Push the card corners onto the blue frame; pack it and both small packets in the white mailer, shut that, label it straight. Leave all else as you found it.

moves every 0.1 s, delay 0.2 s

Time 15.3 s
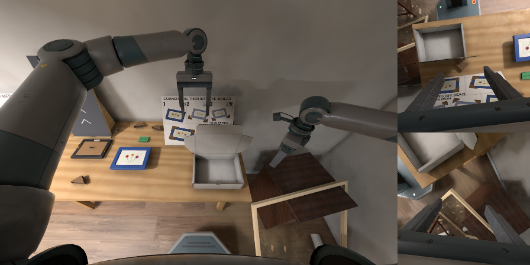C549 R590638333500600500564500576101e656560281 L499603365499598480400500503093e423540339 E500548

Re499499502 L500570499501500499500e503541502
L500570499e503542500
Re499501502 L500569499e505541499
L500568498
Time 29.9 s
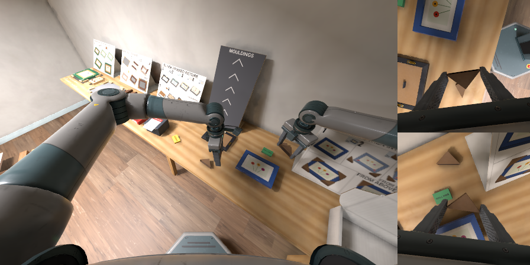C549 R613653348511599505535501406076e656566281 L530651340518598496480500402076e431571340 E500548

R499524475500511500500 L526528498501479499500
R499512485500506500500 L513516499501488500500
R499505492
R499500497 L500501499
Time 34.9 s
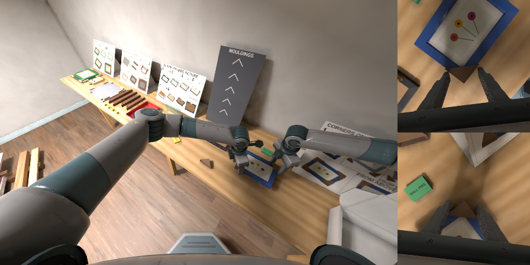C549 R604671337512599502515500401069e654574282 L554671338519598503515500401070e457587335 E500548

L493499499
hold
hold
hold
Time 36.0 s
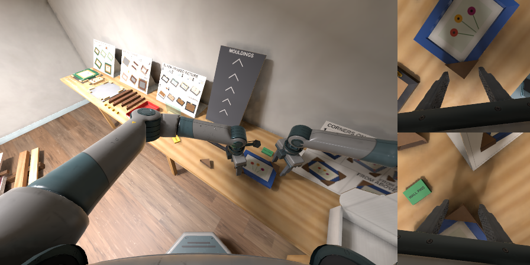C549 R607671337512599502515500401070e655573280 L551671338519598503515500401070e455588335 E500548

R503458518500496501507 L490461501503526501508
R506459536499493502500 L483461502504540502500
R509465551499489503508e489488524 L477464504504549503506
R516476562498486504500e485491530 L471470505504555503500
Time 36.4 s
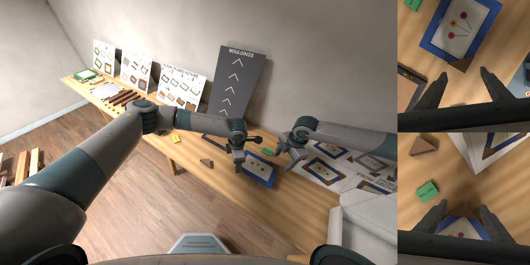C549 R608660341511599502518500402078e656570279 L549661339519598502496502400078e453580337 E500548

R524487564498483504507 L466475507505557503505
R532500559499481505500 L462483507505557503500
R536510551499482505500 L460490507505557503505
R539520538500485504500 L459499507505557503500e479488502
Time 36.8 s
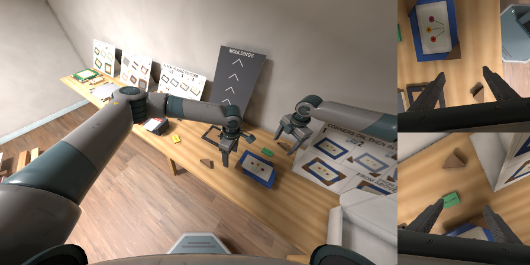C549 R614653362506600500534499406093e652566287 L539651341514599497437506423088e447570340 E500548

R538526526500490502500 L459507508505557503500
R533525516501493500500 L462515508505557503500
R525521508501496500500 L464522508505557503500
R515513503e495505505 L467527507505556503500
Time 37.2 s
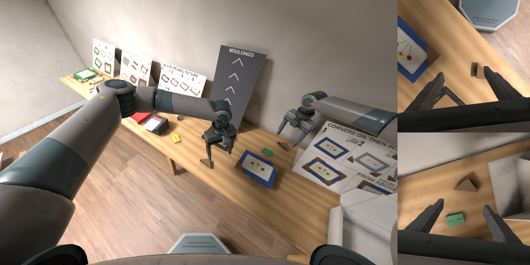C549 R627659375500600499550499413093e647569294 L526651344508600495402507480093e438565341 E500548

L470529507505554503500
L476525505504545503500
R499499499 L481519504503534502500
L489511502502520501500
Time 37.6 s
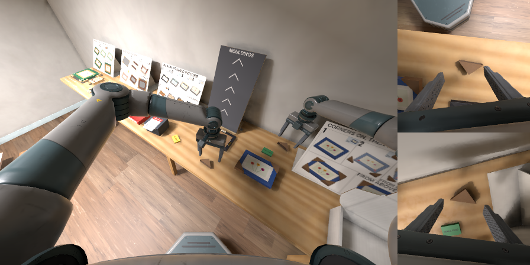C549 R632664376500600500552500415093e646572295 L515660347502600498410502544093e433567340 E500548

hold
hold
hold
hold
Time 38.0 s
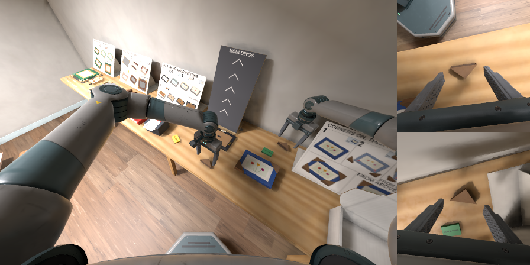C549 R633664376500600500552500415093e646572295 L511664348500600500423500564093e431569340 E500548

R499508499 L499508499e505503500
R500518499 L499518499
R500528498 L499528499
R500531499 L500532500
R499528499 L499529499
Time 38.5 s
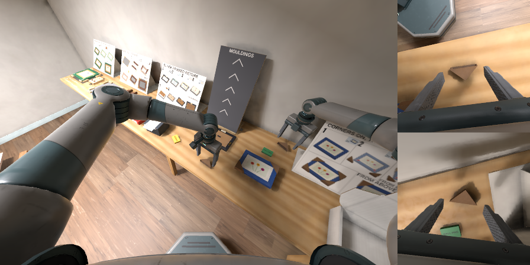C549 R633668377500600500552500415093e646573296 L511668348500600500423500564093e432570340 E500548

R499522499 L499523499
R499513498 L499513499
hold
hold
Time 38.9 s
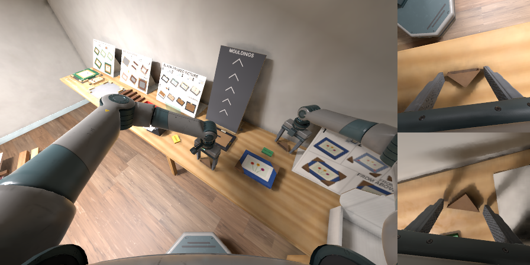C549 R633678376500600500552500415093e643578297 L511678348500600500423500564093e433576338 E500548

R499499499500500500478 L499499499500500500478
hold
hold
hold
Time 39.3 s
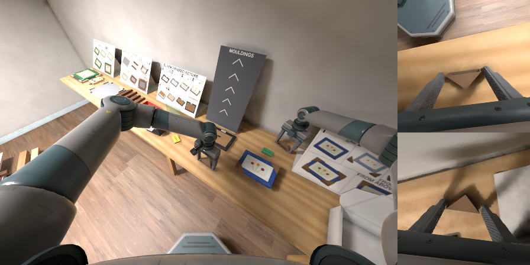C549 R633679376500600500552500414076e643579297 L511679348500600500423500564079e434578338 E500548

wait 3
R499488499 L499490499
R497475498 L498480500501499500500
R490459496 L496466501501492500500
R481448492e510476494 L492456503500482500500
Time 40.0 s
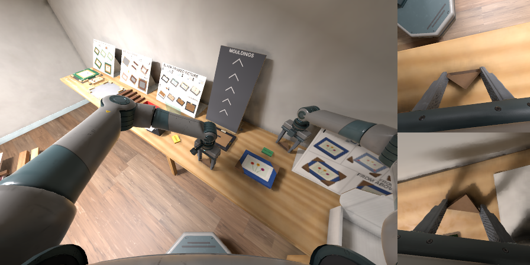C549 R633677376500600500552500415076e643579297 L511678348500600500423500564076e433577338 E500548

R467445487500497500500e510473494 L482450508500468500500
R460448482499491500500 L473449514499457500500
R461461480499474500500 L464453520499450500500e466472498
R468473481499457500500 L459458523500448500500
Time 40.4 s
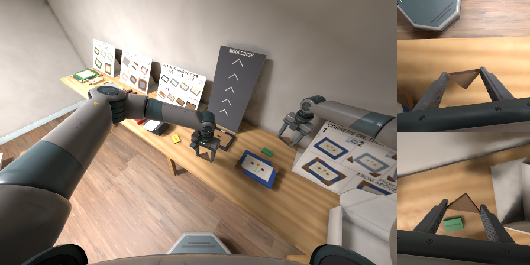C549 R625661374500600501553501415076e647571294 L508663350500600501410500543076e429569339 E500548

R475483483499445500500 L454469526500447500500
R478487483499441500500 L451479528500448500500
R478489483499440500500 L449489529500450501500
R477490482499439500500e501495500 L452493528500455501500e470496490
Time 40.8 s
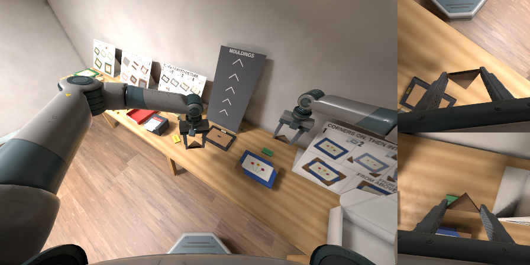C549 R615652368501600501587500451076e650566292 L494650358500600500402500482076e416561338 E500548

R476492482499439500500e500495501 L460496522500464501500
R476494481500439500500e500495501 L471497516500474500500
R476497481500440500500 L484498508500485500500
R476497481500440500500
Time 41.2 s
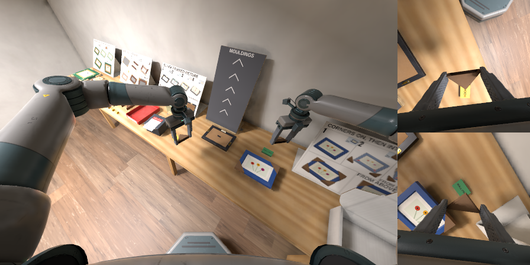C549 R608649362501600500598499522076e651565290 L479648368500600500423500437076e404559335 E500548

R476498481499439500500 L497499500
R475498481499439500500
R475498481499439500500e497498505
R475498481500440500500e496498506
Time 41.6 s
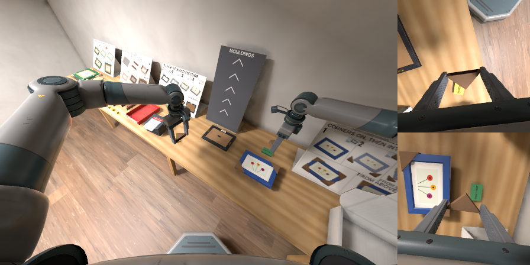C549 R600648356500600500558499581076e651564290 L476647369500600500429500430076e402559334 E500548

R475498481500440500500e496498506
R475499481500440500500e496498507
R475499481499439500500
R475499481499439500500
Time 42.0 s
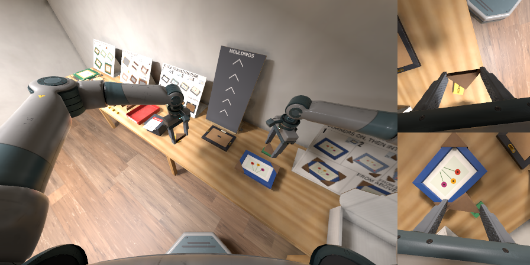C549 R592649350501600500490500600076e651564291 L476648369500600500429500430076e402559334 E500548

R475497482499440500500
R475498481500440501500
R476498481500440501500e492499510
R475499481500439501500e492497511
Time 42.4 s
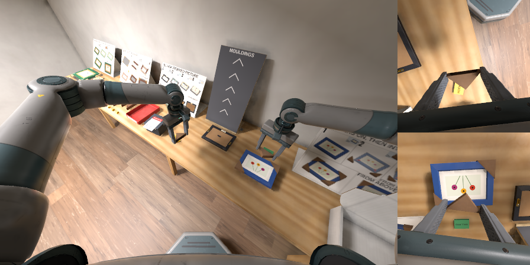C549 R583648344501600500427501568076e649563293 L476647369500600500429500430076e402559334 E500548

R475498481500439500500e491495513
R475498481500439500500
R476498482500440500500
R477498482500443500500
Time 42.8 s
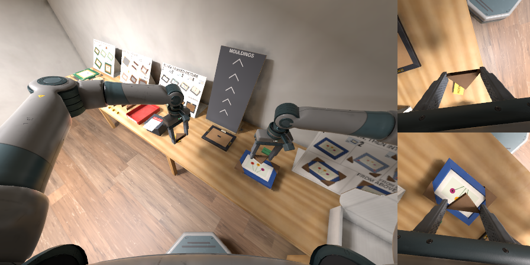C549 R575648338500600500400500502076e647562296 L476647369500600500429500430076e402559334 E500548

R480499484499451500500
R484499487499463500500
R490499492500478500500
R495499496500490500500
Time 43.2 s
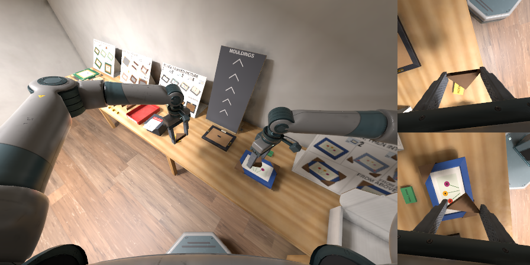C549 R568648332500600500419500441076e645562300 L476648369500600500429500430076e402559334 E500548

hold
R500499499500499500500
hold
hold
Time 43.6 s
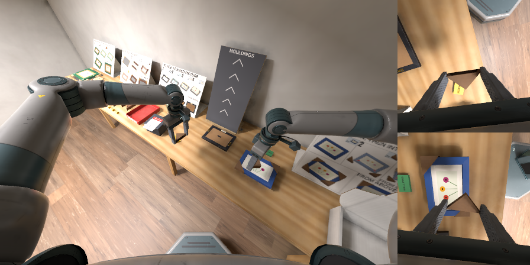C549 R566648331500600500428500430076e643562302 L476648369500600500429500430076e402559334 E500548

hold
B500500497
B502501488
B504503475
B506504463
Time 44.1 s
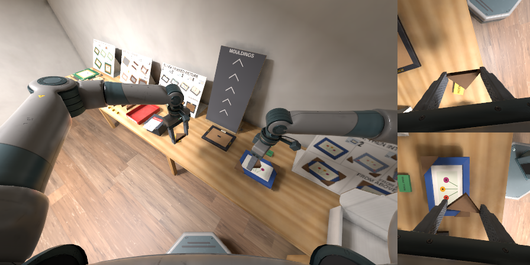C549 R566648331500600500429500430076e644562301 L476648369500600500429500430076e402559334 E500548

B507505452
B509505442
B510506433
B511506428
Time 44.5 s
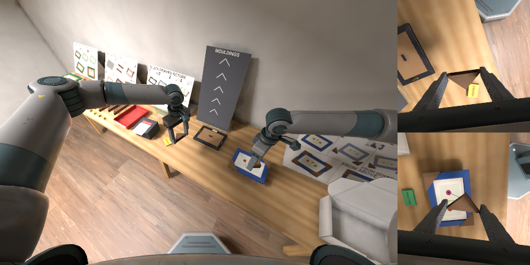C549 R566648331500600500429500430076e644562301 L477648369500600500429500430076e402559334 E500548

B511507424
L500499499501500500500 B511507423
B511507425
B511506430
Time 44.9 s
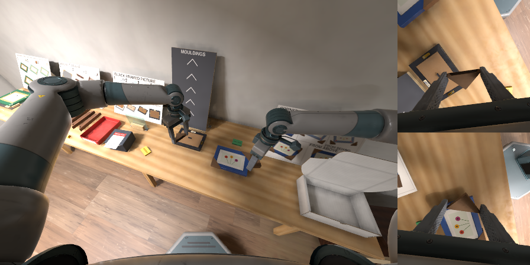C549 R566648331500600500429500430076e643562301 L476648369500600500429500430076e402559334 E500548

B510506435
B508505443
B507505453
B505504465
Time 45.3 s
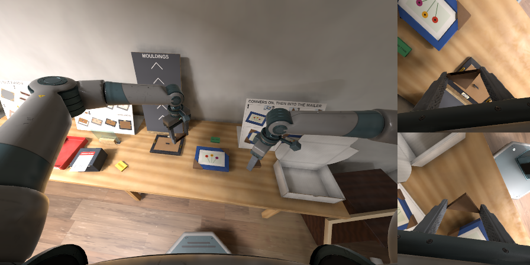C549 R566648331500600500429500430076e643562301 L477648369500600500429500430076e402559334 E500548

B503502478
hold
hold
hold
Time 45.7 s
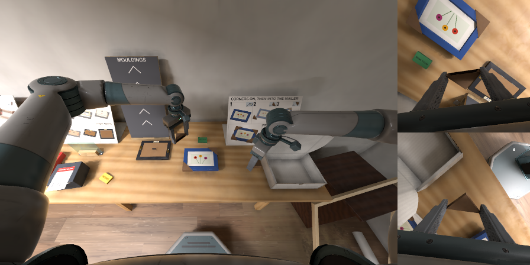C549 R566648331500600500429500430076e643562301 L477648369500600500429500430076e402559333 E500548

hold
L499499499
R499499499
hold
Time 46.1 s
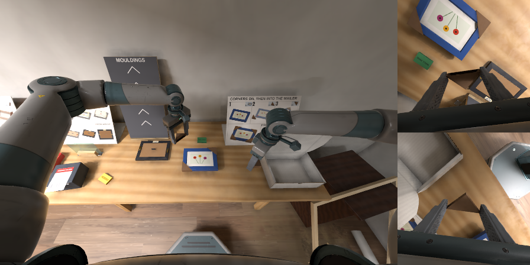C549 R566648331500600500429500430076e644562301 L477648369500600500429500430076e402559334 E500548

hold
R491499499 L498508499
R480500499 L497517499
R464502500 L495530500
R452504501 L494537501
R443512501 L494537501500499500500
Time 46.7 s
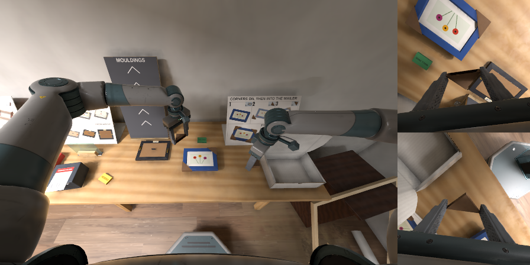C549 R564648331500600500429500430076e642562304 L476650369500600500429500430076e401560334 E500548

R440521501 L495529500
R446530500 L497517499
R455534499501499501500
R467531499
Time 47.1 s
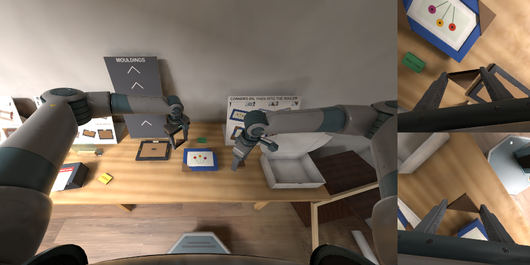C549 R546652332501600500429500430076e628567316 L475662370500600500429500429076e403568333 E500548

R477523499
R487513499
hold
R498501499500500500500
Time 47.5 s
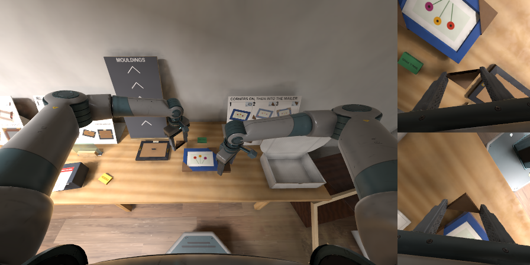C549 R533662332500600500429500429076e615576323 L475664370500600500429500429076e403569333 E500548

hold
hold
hold
hold
hold
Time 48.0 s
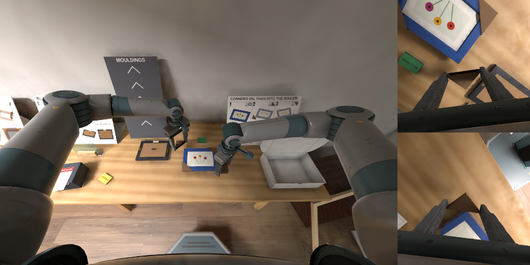C549 R532664332500600500429500429076e614577324 L475664370500600500429500429076e403569333 E500548

R501499499
L501499499
hold
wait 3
R499507499497500496500 L499507498504500503500
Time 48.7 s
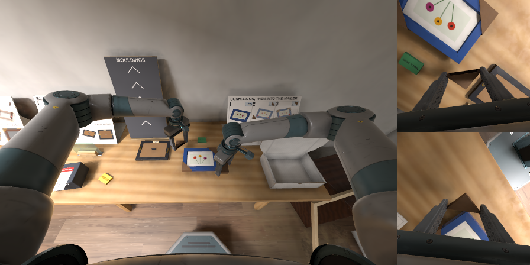C549 R532664332500600500429500429076e614577324 L475664370500600500429500429076e403569333 E500548

R499515499493499493500 L499514498508500507500e514502505
R497519499491499491500 L501519497509500509500
R495517501492499492500 L503516497508500508500
R494512502 L505511495505500505500
R494507502498500497500 L505505495
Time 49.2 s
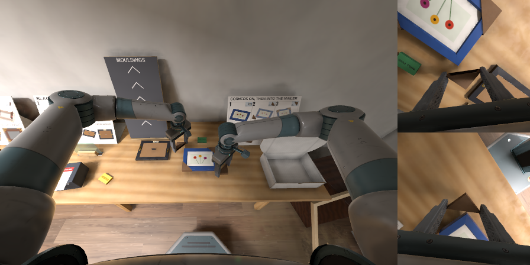C549 R532668332506600494430500429076e609578326 L475668370494600507429500429076e406570334 E500548

R495502502 L504502495
R496501501 L504501495
R496501501 L503501496
R497502501 L503501497
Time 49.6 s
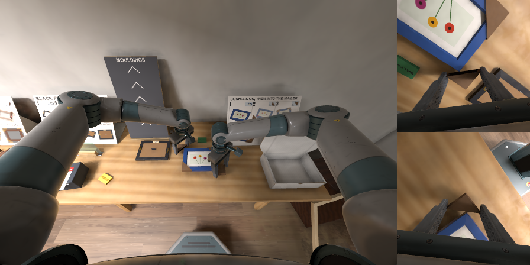C549 R530671333511599489430500429076e603580328 L476671368489599511429500429076e409571335 E500548

R497501501501500501500 L502501498499500499500
R497501501503500503500e503499499 L503501497497500497500
R496501502507500507500 L503501496493500493500
R495501503509500510500 L505501495491500490500
